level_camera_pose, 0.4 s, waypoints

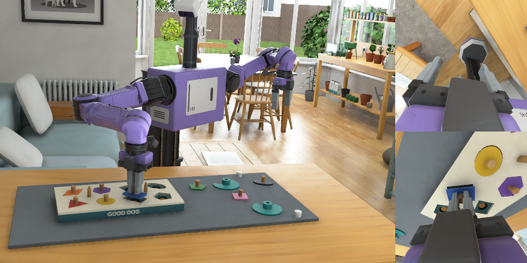R -166 580 1411, -1 100 -1, -93 0 37, 13. L 389 430 2091, 0 100 0, -66 0 -75, 94. Base. Camera 658, 1 26 96, 100 -5 0
R459645603499600499407500537013 L597607773500600500434500425094 B500500500

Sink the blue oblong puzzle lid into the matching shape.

R459648603499600499407500537000
